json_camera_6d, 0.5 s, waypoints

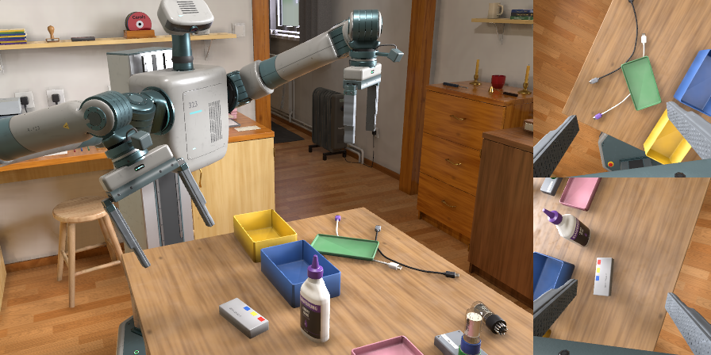R -166 115 923, 43 87 22, -78 49 -40, 128. L 237 -115 1262, 2 94 33, -53 29 -79, 128. Camera 621, -2 -94 -33
{"right": {"position": [-0.166, 0.115, 0.923], "rotation": [0.455, -0.002, -0.891, -0.778, 0.487, -0.398], "gripper": 0.128}, "left": {"position": [0.237, -0.115, 1.262], "rotation": [0.845, 0.162, -0.510, -0.535, 0.294, -0.792], "gripper": 0.128}}

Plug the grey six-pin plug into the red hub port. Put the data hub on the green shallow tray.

{"right": {"position": [-0.091, 0.096, 0.972], "rotation": [0.531, -0.037, -0.847, -0.750, 0.445, -0.490], "gripper": 0.128}, "left": {"position": [0.237, -0.115, 1.262], "rotation": [0.845, 0.161, -0.511, -0.535, 0.293, -0.792], "gripper": 0.128}}
